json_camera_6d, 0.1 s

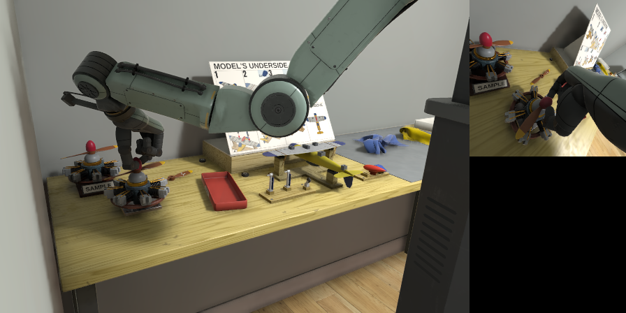R -230 26 850, -4 94 33, 42 -29 86, 7, tips 15 37 128, 24 74 130, 8 54 76, -13 51 68. Camera 1196, 2 -95 -31
{"arm": {"position": [-0.230, 0.026, 0.850], "rotation": [-0.906, -0.172, 0.386, 0.421, -0.288, 0.860], "gripper": 0.007, "thumb": [0.015, 0.037, 0.128], "index": [0.024, 0.074, 0.130], "middle": [0.008, 0.054, 0.076], "ring": [-0.013, 0.051, 0.068]}}

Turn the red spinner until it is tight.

{"arm": {"position": [-0.233, 0.027, 0.851], "rotation": [-0.891, -0.181, 0.416, 0.452, -0.283, 0.846], "gripper": 0.000, "thumb": [0.024, 0.053, 0.121], "index": [0.026, 0.060, 0.123], "middle": [0.008, 0.054, 0.076], "ring": [-0.013, 0.050, 0.068]}}
